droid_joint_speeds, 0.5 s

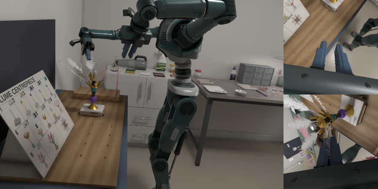R joints 77 15 -75 49 123 -82 7, 552 5 288, -29 72 -64, 24 -59 -77, 1. L joints 34 118 -42 96 -33 77 97, 325 490 408, 24 -51 -83, -90 -44 1, 18. Torso joints 494. Base. Camera 318 1445 548, -7 -95 -30, -99 4 11

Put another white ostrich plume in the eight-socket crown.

[-0.03, -0.02, 0.00, 0.00, -0.02, 0.03, 0.00, 1.00, 0.00, 0.00, 0.00, 0.00, 0.00, 0.00, 0.00, 0.84, 0.000, 0.000, 0.000, 0.000]
